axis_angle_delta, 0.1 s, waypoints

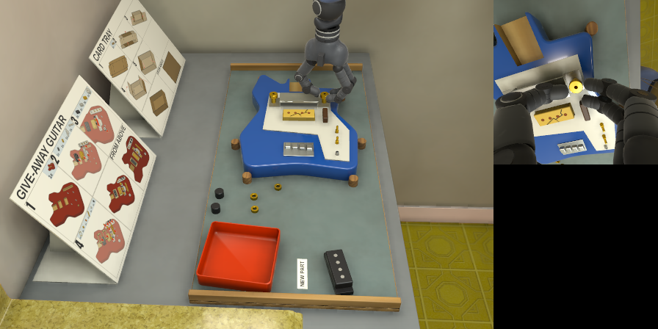R 749 -408 80, -1 0 -100, -100 7 1, 21, tips 0 -23 158, 15 21 160, -15 21 160. Base. Camera 490 762 911, 29 -68 -67, -93 -35 -5

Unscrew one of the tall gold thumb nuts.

position: 0.5 -0.1 0.1; rotation: 0.00 0.01 -1.00 45.8; gripper: 2.1; thumb: 0.0 0.0 0.0; index: 0.0 0.0 0.0; middle: 0.0 0.0 0.0
base: 0.0 0.1 0.0
